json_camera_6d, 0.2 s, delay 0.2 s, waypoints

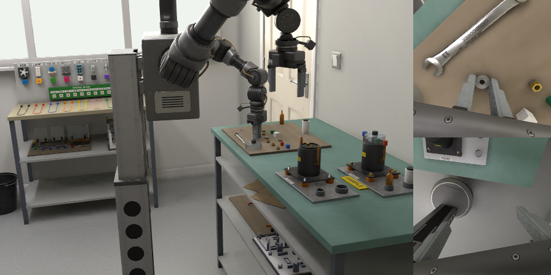R 243 -145 1464, 3 96 28, 59 21 -78, 110. L 241 -6 2292, 2 96 28, 59 -24 77, 23. Base. Camera 666, -3 -96 -28
{"right": {"position": [0.243, -0.145, 1.464], "rotation": [0.810, -0.186, 0.556, 0.586, 0.206, -0.784], "gripper": 0.110}, "left": {"position": [0.241, -0.006, 2.292], "rotation": [-0.804, -0.145, 0.577, 0.594, -0.236, 0.769], "gripper": 0.023}, "base": [0.000, 0.000, 0.000]}

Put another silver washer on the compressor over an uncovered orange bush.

{"right": {"position": [0.243, -0.145, 1.464], "rotation": [0.814, -0.182, 0.552, 0.580, 0.208, -0.787], "gripper": 0.110}, "left": {"position": [0.241, -0.026, 2.279], "rotation": [-0.803, -0.140, 0.579, 0.595, -0.232, 0.769], "gripper": 0.019}, "base": [0.000, 0.000, 0.000]}
